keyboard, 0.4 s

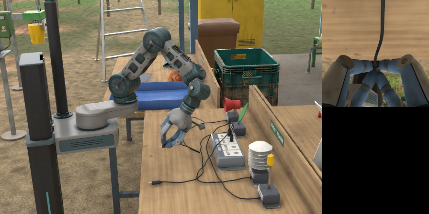R -7 754 1700, -54 84 0, -59 -39 -71, 11, tips 0 -19 156, 21 0 156, 0 11 152, -9 0 152. Base. Camera 847, -1 33 94, 100 4 0

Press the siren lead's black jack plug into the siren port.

> d63 r25 w5 l22 x11 thumb 0 8 -6 index -12 0 -10 middle 0 -12 -9 ring 11 0 -9
